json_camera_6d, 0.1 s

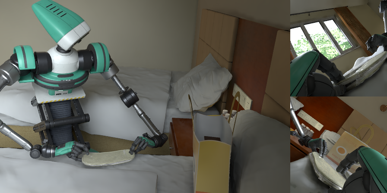R -310 297 1454, 72 59 36, 67 -73 -14, 37, tips 15 21 125, 15 72 126, 3 74 125, -10 40 66, -22 39 60. L -69 293 1529, -64 62 -45, 28 73 62, 0, tips 13 -35 125, 20 -51 125, 6 -50 127, -10 -43 56, -22 -42 50. Camera 819, 5 -94 -34
{"right": {"position": [-0.310, 0.297, 1.454], "rotation": [-0.180, -0.343, 0.922, 0.670, -0.729, -0.140], "gripper": 0.037, "thumb": [0.015, 0.021, 0.125], "index": [0.015, 0.072, 0.126], "middle": [0.003, 0.074, 0.125], "ring": [-0.010, 0.040, 0.066], "little": [-0.022, 0.039, 0.060]}, "left": {"position": [-0.069, 0.293, 1.529], "rotation": [-0.719, -0.271, 0.640, 0.277, 0.733, 0.622], "gripper": 0.000, "thumb": [0.013, -0.035, 0.125], "index": [0.020, -0.051, 0.125], "middle": [0.006, -0.050, 0.127], "ring": [-0.010, -0.043, 0.056], "little": [-0.022, -0.042, 0.050]}}

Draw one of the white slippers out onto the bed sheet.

{"right": {"position": [-0.303, 0.297, 1.456], "rotation": [-0.178, -0.342, 0.923, 0.671, -0.728, -0.140], "gripper": 0.037, "thumb": [0.015, 0.022, 0.124], "index": [0.015, 0.072, 0.125], "middle": [0.004, 0.074, 0.126], "ring": [-0.010, 0.040, 0.066], "little": [-0.021, 0.039, 0.059]}, "left": {"position": [-0.069, 0.294, 1.529], "rotation": [-0.719, -0.272, 0.639, 0.277, 0.732, 0.623], "gripper": 0.000, "thumb": [0.018, -0.068, 0.110], "index": [0.020, -0.037, 0.119], "middle": [0.004, -0.034, 0.117], "ring": [-0.010, -0.043, 0.056], "little": [-0.021, -0.041, 0.051]}}
